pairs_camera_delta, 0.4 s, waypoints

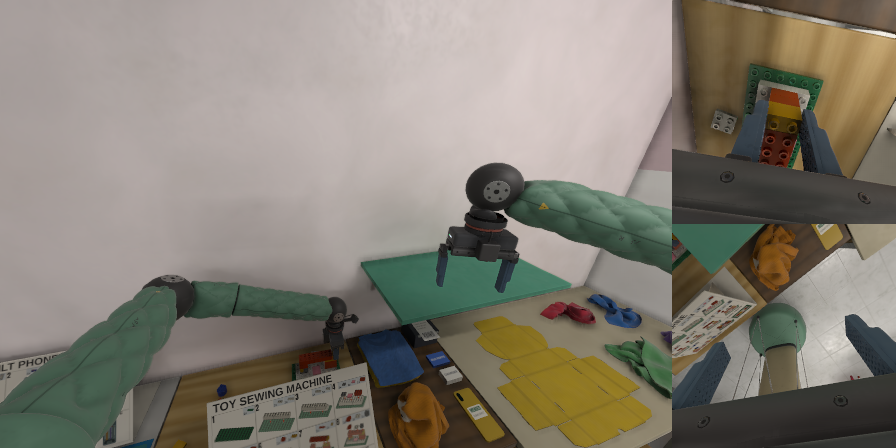R 290 127 486, 0 94 35, 99 6 -16, 110. L -4 502 881, 0 93 36, 20 35 -92, 30. Base. Camera 873, 0 -93 -36

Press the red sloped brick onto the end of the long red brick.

R: position x=+1 y=+0 z=+0 rotation rx=+0.1 ry=+0.0 rz=-0.1 | L: position x=+0 y=-4 z=-3 rotation rx=+0.1 ry=+0.2 rz=-0.2 grip=+15 | base forward=+0 left=+0 turn_left=+0.0
